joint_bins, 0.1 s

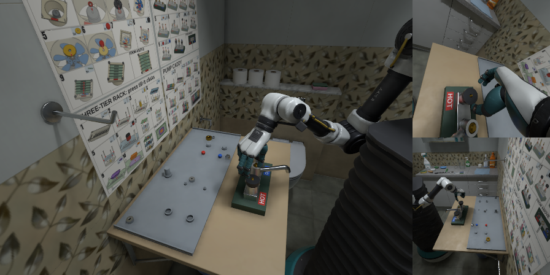R joints 5 9 121 25 -90 -19, 429 -210 161, 0 0 -100, 87 50 0, 56, tips 15 11 125, 24 82 125, 7 82 125, -10 40 66, -21 39 60. Torso joints 412. Base. Camera 659 284 638, -13 -83 -55, -98 18 -3

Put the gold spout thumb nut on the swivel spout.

128 129 128 129 128 128 148 128 128 128 128 128 128 128 128 128 128 128 128 128 128 128 128 129 127 127
